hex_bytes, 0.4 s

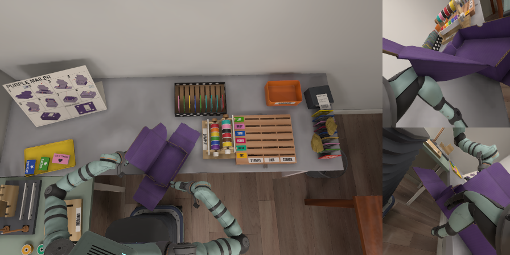R -77 1366 59, -15 99 5, -94 -16 29, 56, tips 13 5 105, 18 74 105, 3 73 105. L -302 1327 215, 7 100 -2, -75 4 -67, 81, tips 12 32 89, 18 -110 89, 3 -111 91. Base. Camera 2206, -1 96 27, 100 1 0

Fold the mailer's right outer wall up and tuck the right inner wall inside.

7FB8028018008008003CF8008008008008008008008008006F585C8197D27B286B00080E7FD809800800800800800800800800800
